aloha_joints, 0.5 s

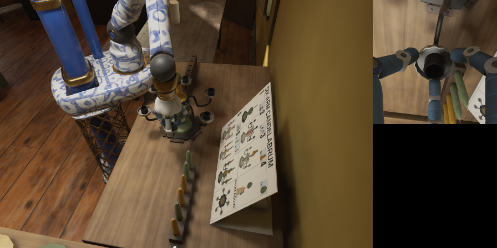R joints 56 36 -40 106 29 52 -55, 93 -438 917, 0 5 -100, 58 -81 -4, 47, tips 0 -32 146, 27 16 146, -27 16 146. Torso joints 538. Base. Camera -67 -1019 1551, 24 64 -72, 91 -40 -5
[0.970, 0.622, -0.693, 1.846, 0.498, 0.906, -0.960, 0.33, 0.000, -0.032, 0.146, 0.027, 0.016, 0.146, -0.027, 0.016, 0.146, 0.538, 0.000, 0.000, 0.000]

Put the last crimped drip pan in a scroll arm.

[0.970, 0.622, -0.693, 1.847, 0.499, 0.905, -0.960, 0.43, 0.000, -0.039, 0.146, 0.033, 0.020, 0.146, -0.033, 0.020, 0.146, 0.538, 0.000, 0.000, 0.000]
